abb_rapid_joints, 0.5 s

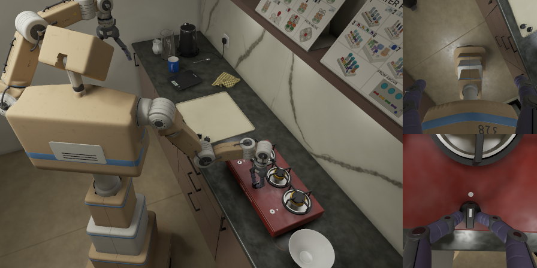R joints 5 28 71 69 27 -97 51, 91 -710 103, -2 -1 -100, -87 -48 2, 16, tips 0 -17 145, 0 16 145. L joints 158 -19 -142 64 0 88 -48, 347 -14 598, 0 0 -100, 0 -100 0, 126, tips 0 75 146, 0 -74 147. Torso joints 722. Base. Camera -803 -476 1333, 70 3 -72, 8 -100 3
T_ROB_R: MoveAbsJ [4.6,28.4,71.5,68.8,26.6,-97.4,50.9], vmax, fine, tool0;
T_ROB_R: g_MoveTo 16.5;
T_ROB_R: Set_thumb [0.0,-17.1,144.6];
T_ROB_R: Set_index [0.0,15.9,145.5];
T_ROB_L: MoveAbsJ [157.7,-18.7,-141.9,63.6,0.4,87.6,-47.8], vmax, fine, tool0;
T_ROB_L: g_MoveTo 126.1;
T_ROB_L: Set_thumb [0.0,74.6,146.0];
T_ROB_L: Set_index [0.0,-74.1,146.5];
Set_torso [721.8];
Set_base [0.0,0.0,0.0];

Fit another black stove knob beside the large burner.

T_ROB_R: MoveAbsJ [2.1,25.8,66.1,82.5,28.5,-104.7,52.0], vmax, fine, tool0;
T_ROB_R: g_MoveTo 19.1;
T_ROB_R: Set_thumb [0.0,-17.5,145.4];
T_ROB_R: Set_index [0.0,18.2,146.7];
T_ROB_L: MoveAbsJ [157.8,-18.6,-142.0,63.8,0.4,87.5,-47.9], vmax, fine, tool0;
Set_base [-0.1,0.0,0.0];
